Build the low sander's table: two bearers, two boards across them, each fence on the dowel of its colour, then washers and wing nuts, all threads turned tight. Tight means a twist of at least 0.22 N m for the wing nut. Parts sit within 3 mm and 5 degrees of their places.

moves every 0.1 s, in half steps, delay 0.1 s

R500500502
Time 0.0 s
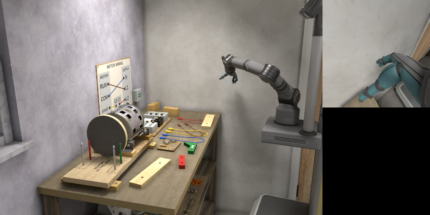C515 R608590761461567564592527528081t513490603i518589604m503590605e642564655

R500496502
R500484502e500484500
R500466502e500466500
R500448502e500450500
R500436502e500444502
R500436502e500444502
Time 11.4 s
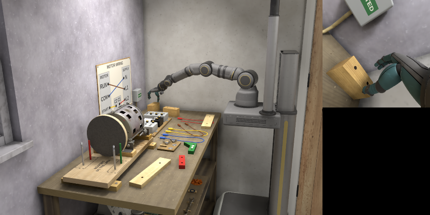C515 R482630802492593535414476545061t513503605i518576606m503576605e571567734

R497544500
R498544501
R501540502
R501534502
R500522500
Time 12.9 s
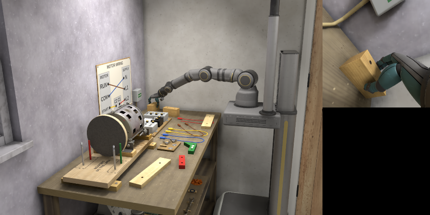C515 R482641802491593535414475544045t513508605i518565606m503567605e570575735

Rt502530493i499484496m500490498
Rt502531492i499482495m500489497
Rt503532491i499480494m500487497
hold
Rt503530492i500481495
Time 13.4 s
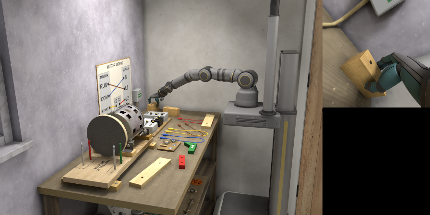C515 R482641802491593535414475544040t513512604i517564605m503565605e570575735

Rt502527493i500483496m501489498
Rt501524495i500485497m501491498
Rt501521496i500488498m501492499
R500496500t500517497i500490498m500493499
R502478499t500516498i500490499m500493499
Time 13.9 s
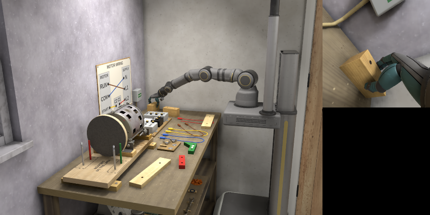C515 R482641802491593535414475544041t513511604i518564605m504565605e570575735

R500454494t500515498i500491499m500493499
R502428475500500500500t500517498
R500416452t501520497i500490498
R500410428t501521496i499489497m500493498
R500408412t501522496i499488498m500492498
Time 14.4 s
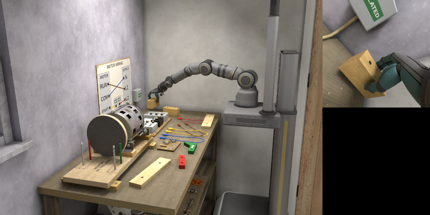C515 R482630797491593535414475544041t513510605i518563605m504565606e570564731

R500408406
R501408404t501523495i500487497
R501408404500502497500i500487497
R499408402t501522496
R499408402
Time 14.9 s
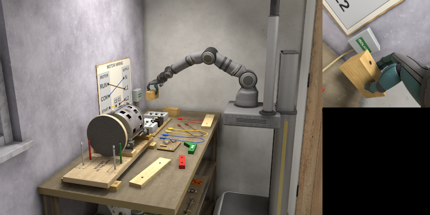C515 R481608774492593535414475544041t513511604i518563605m503564605e573542711

R499408402
R501410404t501521496i500489498
R501410404
R501410404t501520497m500493498
R501410404
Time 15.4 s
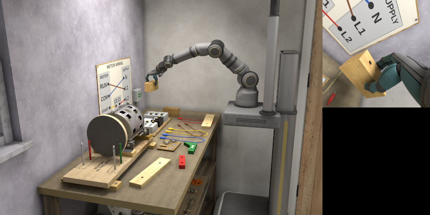C515 R481590755492593535414476544041t513510605i518563605m503564605e578534701

R499410405t501519497
R499414408t501520497
R499428423t501522496
R499444445
R499468469
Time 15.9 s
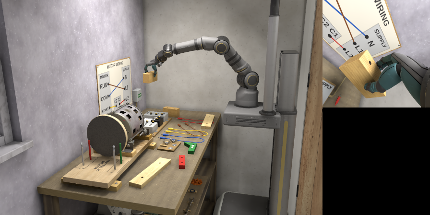C515 R481572735492593536414476544041t513510605i518563605m503564605e585528693

hold
Ri499488498m500492498
Rt501523496
hold
Rt501522496
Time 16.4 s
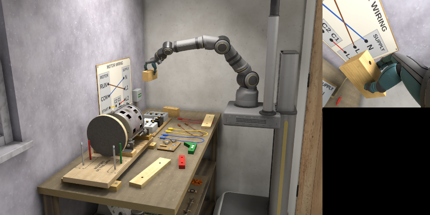C515 R481570733492593535414476544041t513510605i517563606m503564605e585528692

hold
Rt501520496
R501498504
hold
hold
R501498502
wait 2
B500501500
Rt500520497i500489498m501493498 B500506500
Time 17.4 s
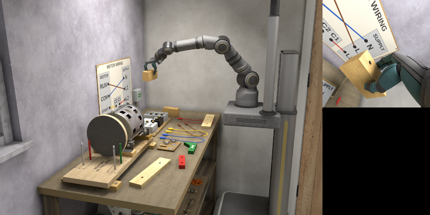C515 R481570733492593535414476544041t513510604i517563606m503564605e585528692

B500512500
B499519500
B499525500
Rt501522496 B499532501
B500538501
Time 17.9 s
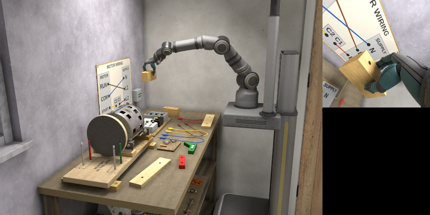C515 R478570724492593535414476544041t512510604i518563606m504564605e582528682

B500543501
B499548500
B499553500
B499558501
B499562501
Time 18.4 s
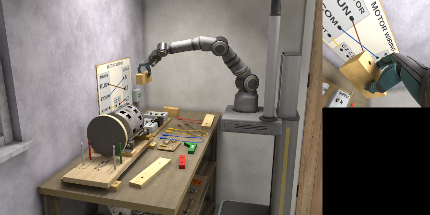C515 R471570700492593535414476544041t512510604i518563606m504564605e575528657

B498565501
B498568501
B498571501
B499573501
Rt502522496i499488497m500492498 B499575501
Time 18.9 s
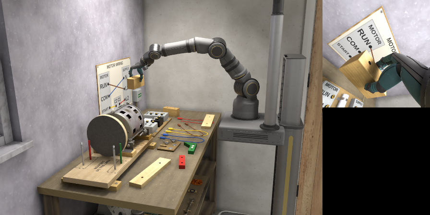C515 R462570669492593535413476544041t512510604i518563606m504564605e567528629

B499576501
B498576501
Rt502523496 B498575501
Rt502524495i500487497m500492498 B499574501
Rt502525495 B499573501
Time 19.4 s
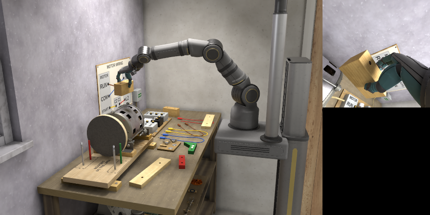C515 R449570626492593535413476543041t513510604i517563605m504564605e553528583

B499571500
B498568500
Rt502524495 B499565501
B499562501
Rt502523495 B499558501
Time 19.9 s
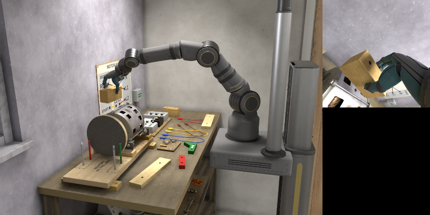C515 R439570591492593535413476543041t513510604i518563605m504564605e543528549

B499553501
B499548501
Rt501522496i500488497 B499542500
B499537500
B499531500
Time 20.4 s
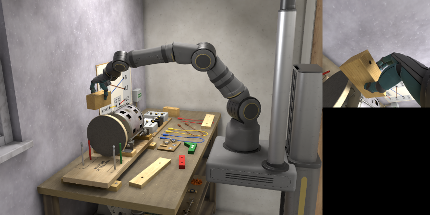C515 R432570567492593535413476543041t513511604i518563605m504564605e538528529

Rt501521496i499488498 B499525501
B500519501
B500512500
Rt501522496 B500506500
hold
